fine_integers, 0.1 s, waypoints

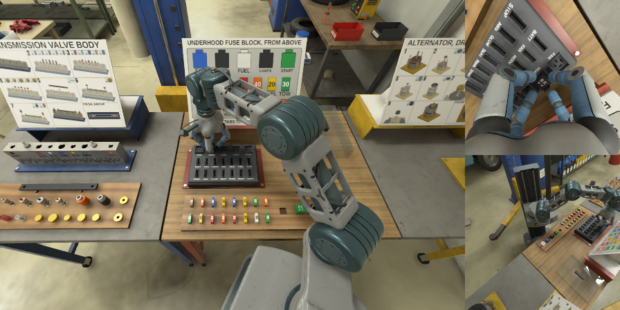R 380 498 91, 1 0 -100, 87 48 1, 38, tips 0 -29 157, 28 0 157, 0 28 157, -29 0 157. Base. Head 29 54. Camera 4 198 680, 51 28 -81, 48 -88 0
38028,49834,9118,15918,27012,44,3847,0,-2912,15700,2830,0,15737,0,2835,15730,-2869,0,15737,0,0,0,5052,9503

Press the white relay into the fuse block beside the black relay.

38040,47610,11293,15817,27137,-30,3261,0,-2623,15693,2251,0,15635,0,2256,15628,-2294,0,15636,-18,0,-1,5049,9503
